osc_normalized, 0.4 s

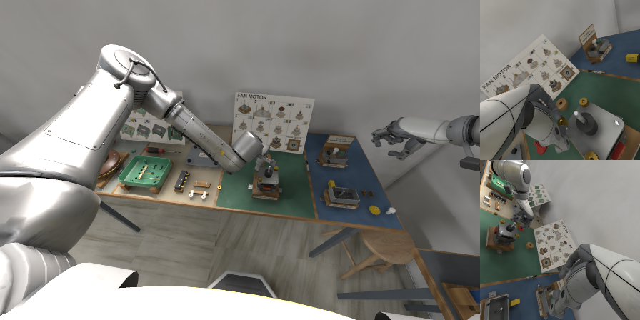R 538 -390 328, 27 -7 -96, 71 69 14, 12, tips 16 30 123, 18 71 124, 6 47 80, -11 43 71. L 589 -25 137, 1 0 -100, -94 34 -1, 4, tips 17 -37 122, 18 -67 123, 7 -48 69, -11 -45 62. Base. Head 7 49. Camera 133 7 682, 65 9 -75, 13 -99 0

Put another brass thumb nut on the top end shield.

[0.000, 0.000, 0.000, 0.000, 0.000, 0.000, 0.76, 0.000, 0.000, 0.000, 0.000, 0.000, 0.000, 0.000, 0.000, 0.000, 0.000, 0.000, 0.000, -0.002, 0.011, -0.006, 0.000, 0.000, 0.000, 1.00, 0.000, 0.000, 0.000, 0.000, 0.000, 0.000, 0.000, 0.000, 0.000, 0.000, 0.000, 0.000, 0.000, 0.000, 0.000, 0.000, 0.000]
